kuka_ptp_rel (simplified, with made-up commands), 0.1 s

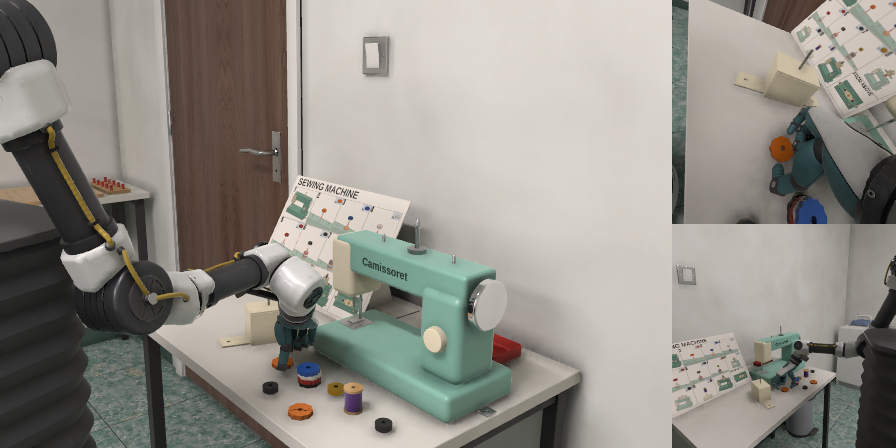R joints 14 10 76 37 -62 -36, 486 -225 7, -7 12 -99, 88 48 0, 34, tips 15 13 110, 15 80 111, 6 44 74, -10 40 66, -21 39 60. Torso joints 400. Base. Camera -429 -879 559, 84 49 -24, 51 -86 1

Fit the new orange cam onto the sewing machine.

PTP_REL {A1 0.16, A2 -0.07, A3 -0.71, A4 0.11, A5 0.43, A6 -0.38}
GRIP(33.8)
